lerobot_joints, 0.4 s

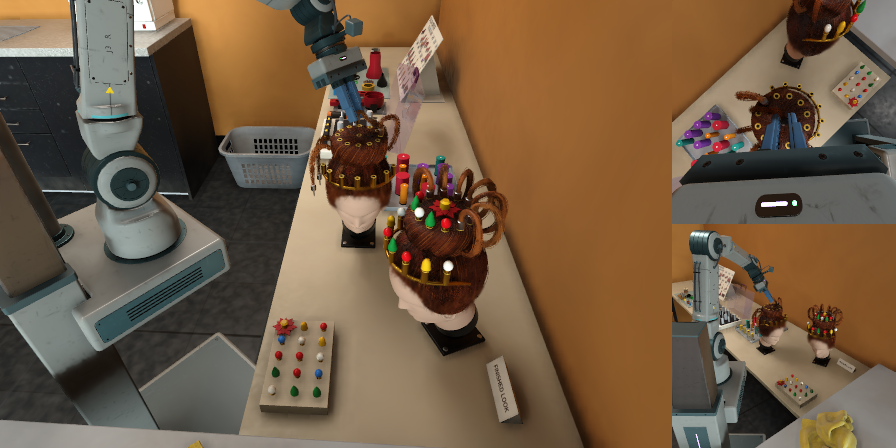R joints 11 8 -9 110 -33 57 89, 454 -243 317, -1 -50 -87, -100 2 0, 11. Torso joints 518. Base. Camera -176 -779 674, 57 55 -61, 68 -74 -2
{"j1.pos": 10.6, "j2.pos": 7.9, "j3.pos": -8.5, "j4.pos": 109.8, "j5.pos": -32.9, "j6.pos": 56.9, "j7.pos": 89.0, "grip.pos": 10, "t1.pos": 518.0, "forward.pos": 0.0, "left.pos": 0.0, "turn_left.pos": 0.0}

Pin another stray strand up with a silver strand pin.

{"j1.pos": 11.3, "j2.pos": 14.0, "j3.pos": -8.7, "j4.pos": 101.8, "j5.pos": -31.2, "j6.pos": 58.3, "j7.pos": 87.0, "grip.pos": 0, "t1.pos": 518.0, "forward.pos": 0.0, "left.pos": 0.0, "turn_left.pos": 0.0}
